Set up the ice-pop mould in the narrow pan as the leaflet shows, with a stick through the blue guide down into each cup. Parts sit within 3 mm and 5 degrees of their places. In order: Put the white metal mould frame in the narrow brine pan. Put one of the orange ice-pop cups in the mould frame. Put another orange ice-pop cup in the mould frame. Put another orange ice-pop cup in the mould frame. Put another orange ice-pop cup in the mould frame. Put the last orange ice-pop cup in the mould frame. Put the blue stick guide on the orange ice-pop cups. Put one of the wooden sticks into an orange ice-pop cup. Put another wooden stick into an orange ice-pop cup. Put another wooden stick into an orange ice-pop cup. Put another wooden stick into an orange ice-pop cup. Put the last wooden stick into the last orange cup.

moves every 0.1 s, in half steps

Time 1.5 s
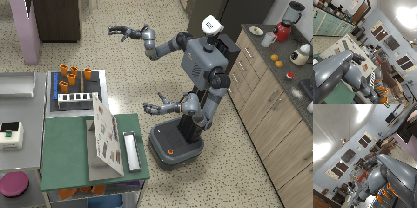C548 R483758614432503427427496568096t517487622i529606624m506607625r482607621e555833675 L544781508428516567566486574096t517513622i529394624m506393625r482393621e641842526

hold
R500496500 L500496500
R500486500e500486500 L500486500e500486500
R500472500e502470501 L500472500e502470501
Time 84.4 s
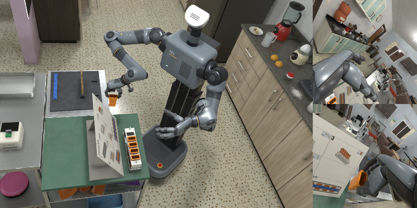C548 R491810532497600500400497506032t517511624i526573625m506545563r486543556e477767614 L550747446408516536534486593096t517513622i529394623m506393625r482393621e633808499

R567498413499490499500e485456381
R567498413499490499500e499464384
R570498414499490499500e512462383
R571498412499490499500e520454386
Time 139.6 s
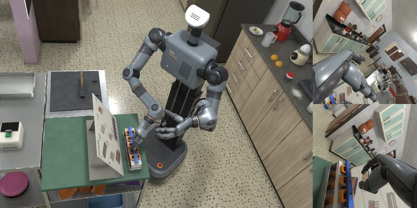C548 R527825467456587479474465410012t517526623i525566624m506544574r487540566e512801576 L551747446408516536534486593096t517513622i529394623m506393625r482393621e633808499

R461492590498502504500e454508580
R458498599
R459502600501500504500
R458502599500500506500
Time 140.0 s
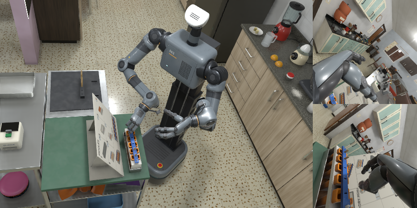C548 R518825488453586478475464410012t517526623i525566624m506544575r487540566e503802595 L550746446408516536534486593096t517513622i529394623m506393625r482393621e633808499

R457502597500500506500e465482601
R454502597e466472602
R450502596501502504500e470464604
R447502593500502506500e476454604
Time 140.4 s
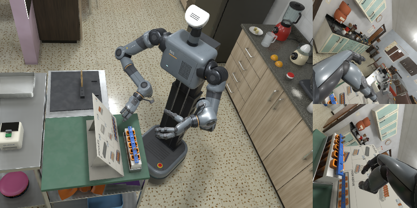C548 R508825508451584478476463410012t517526623i525566624m506544575r487540566e496796618 L550746446408516536534486593096t517513622i529394623m506393625r482393621e633808499

R444502590e479440604
R441500587498500504500e483428603
R439500587498500504500e488418596
R434502585500502506500e491408587
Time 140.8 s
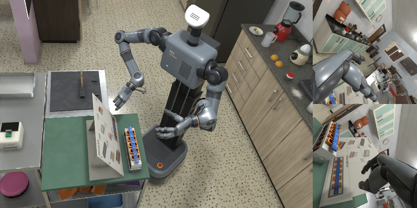C548 R495825528448582477477461411012t517526623i525566624m506544575r487540566e493781641 L550747446408516536534486593096t517513622i529394623m506393625r482393621e633808499

R432500582e494398573
R432500579498500504500e498388562
R432500579498500504500
R430500578500500506500
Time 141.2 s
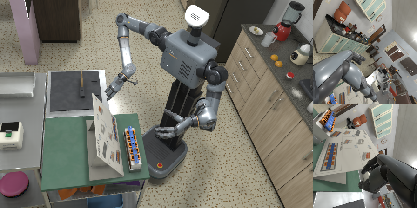C548 R480825545446581477478460411012t517526623i525566624m506544575r487540566e492757655 L550746446408516536534486593096t517513622i529394623m506393625r482393621e633808499

R429500576
R428500578498502504500
R428500578498502504500
R429500576498500504500
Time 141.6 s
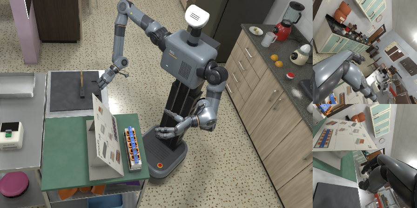C548 R464825563443579477479459411012t517526623i525566624m506544575r487540566e493733655 L550747446408516536534486593096t517513622i529394623m506393625r482393621e633808499

R430500578
R429500579500502503500
R428500578498502504500
R430500578498500504500
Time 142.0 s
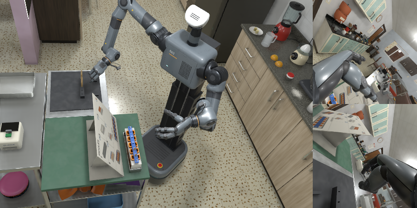C548 R449825580441577476480457412012t517526623i525566624m506544575r487540566e493720650 L550747446408516536534486593096t517513622i529394623m506393625r482393621e633808499

R432500577500500503500
R436504570500502503500
R453514546
R469524523
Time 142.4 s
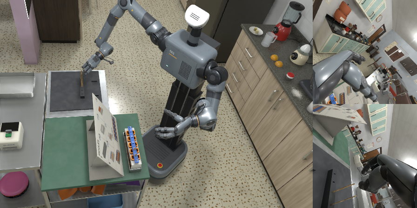C548 R438826592439576476481456412012t517526623i525566624m506544575r487540566e494720650 L550747446408516536534486593096t517513622i529394623m506393625r482393621e633808499

R486518508
hold
hold
hold
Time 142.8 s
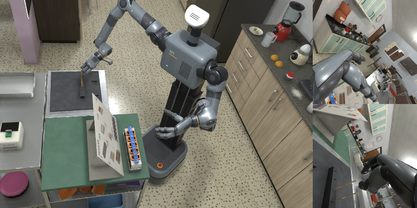C548 R436829593439576476481457412012t517526623i525566624m506544575r487540566e493723652 L550747446408516536534486593096t517513622i529394623m506393625r482393621e633808499

hold
hold
R492518497500498500500t500505500i500497500
R486534494
